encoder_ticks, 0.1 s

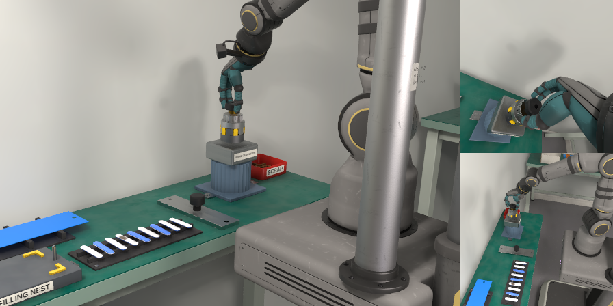R joints -21 -2 -30 122 -19 26 26, 467 -79 987, -2 0 -100, 93 -36 -2, 39, tips 13 13 104, 21 65 106, 5 65 105. Torso joints 520. Base. Camera -483 821 1264, 70 -66 -28, -68 -73 3
1812,2028,1707,3433,1831,2341,2348,39,13,13,104,21,65,106,5,65,105,520,0,0,2048

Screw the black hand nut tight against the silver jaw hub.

1810,2039,1624,3421,2260,2342,1719,40,13,13,104,21,65,106,5,66,105,520,0,0,2048
